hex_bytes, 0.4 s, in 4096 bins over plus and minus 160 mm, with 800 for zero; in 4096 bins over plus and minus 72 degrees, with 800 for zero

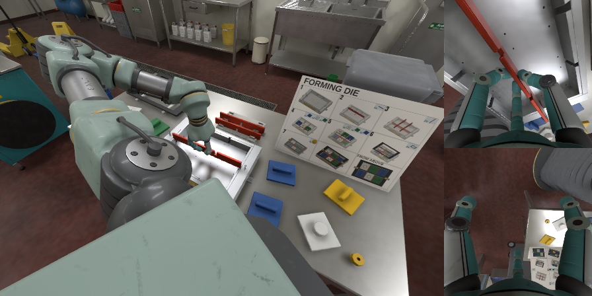R 457 255 -188, 0 100 0, -53 0 85, 142, tips 0 -82 147, 71 41 147, -71 41 147. L -67 520 440, 5 100 8, 49 -10 87, 12, tips 0 8 147, 13 -11 147, -13 -11 147. Base. Head 58 50. Camera 591, 0 76 64, 100 0 0

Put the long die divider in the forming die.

8008008008008008000008008008008008008008008008008057F9822800800800FFF800800800800800800800800800800800800800800
